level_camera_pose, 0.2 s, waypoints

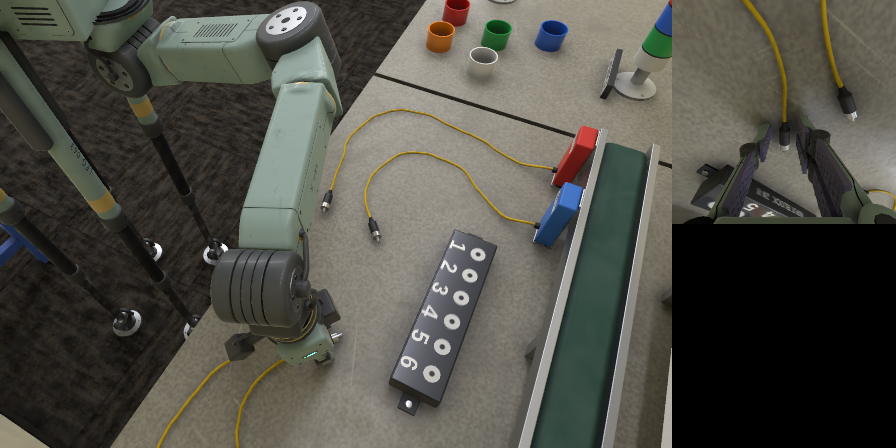R -32 613 212, 17 98 13, -39 -5 92, 32. Camera 634, -1 83 55, 100 1 0
R492653303517598513461495592032

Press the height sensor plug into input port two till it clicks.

R492653303517598513461495592000
